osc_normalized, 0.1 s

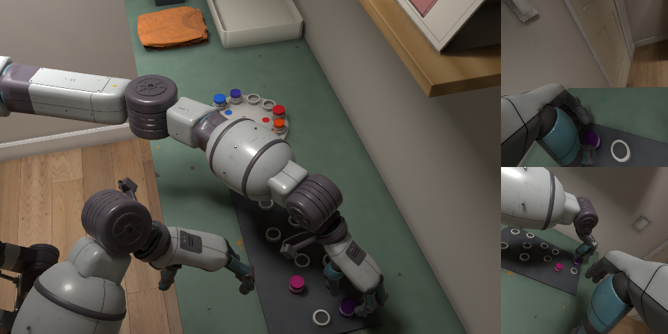R 680 -307 227, 0 0 -100, 100 0 0, 119, tips 21 -14 152, 30 130 154, 6 130 155. L 973 -273 74, 0 1 -100, -82 57 1, 40, tips 21 -28 153, 34 -88 154, 9 -89 155. Base. Camera 732 -805 1088, 4 67 -74, 100 -6 0

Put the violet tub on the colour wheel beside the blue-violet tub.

[0.000, 0.000, 0.000, 0.000, 0.000, 0.000, -1.00, 0.000, 0.000, 0.000, 0.000, 0.000, 0.000, 0.000, 0.000, 0.000, 0.000, 0.000, 0.000, 0.000, 0.000, 0.000, 0.32, 0.000, 0.000, 0.000, 0.000, 0.000, 0.000, 0.000, 0.000, 0.000, 0.000, 0.000, 0.000]
